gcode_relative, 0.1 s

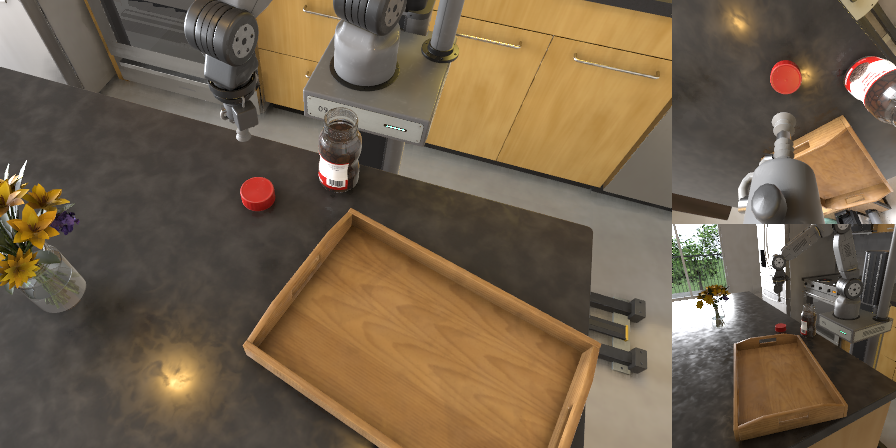R 457 -100 165, -1 0 -100, -77 64 1, 40. Base. Camera 939 213 748, -53 -16 -84, -32 95 2

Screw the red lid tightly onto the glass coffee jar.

G91 G1 X0.9 Y2.1 Z-21.2 A-0.1 B0.1 C7.2 S40.0
